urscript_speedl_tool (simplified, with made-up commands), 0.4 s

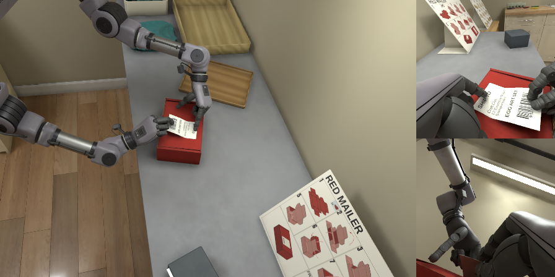R -29 872 701, 81 33 49, 37 -93 1, 0, tips 15 36 125, 21 49 125, 5 51 122, -12 43 56, -28 40 51. L 37 894 750, -42 87 -26, -65 -9 75, 72, tips 15 12 123, 26 -105 125, 5 -44 74, -11 -40 66, -27 -38 60. Base. Camera 986, 10 80 59, 99 -12 0

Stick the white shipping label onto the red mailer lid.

right: speedl(in_tool([0.023, -0.019, -0.031, 0.00, 0.00, 0.00]), a=5)
right: rq_move(214)
right: set_thumb([0.001, -0.026, -0.001])
right: set_index([0.003, 0.028, 0.003])
right: set_middle([0.000, 0.028, 0.004])
right: set_ring([0.000, -0.003, 0.010])
right: set_little([0.000, -0.003, 0.007])
left: speedl(in_tool([0.000, 0.000, 0.000, 0.00, 0.00, 0.00]), a=5)
left: rq_move(65)
left: set_thumb([0.000, 0.000, 0.000])
left: set_index([0.000, 0.000, 0.000])
left: set_middle([0.000, 0.000, 0.000])
left: set_ring([0.000, 0.000, 0.000])
left: set_little([0.000, 0.000, 0.000])
set_base([0.000, 0.000, 0.000])
